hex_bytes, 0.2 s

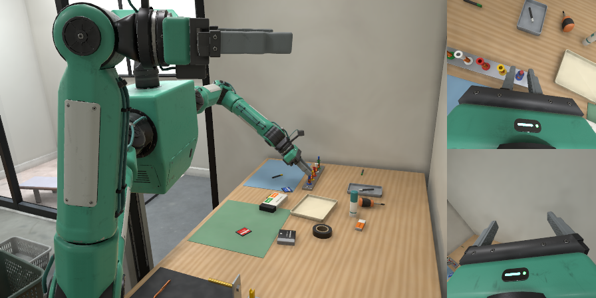R 56 7 433, 100 7 4, 3 5 -100, 110. L 330 569 1384, 66 72 -21, -30 0 -95, 27. Base. Camera 641, -2 31 95, 100 6 0

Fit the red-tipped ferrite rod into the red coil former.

8018007FC8008008000007FD8017FD8117FC7EBFFF800800800
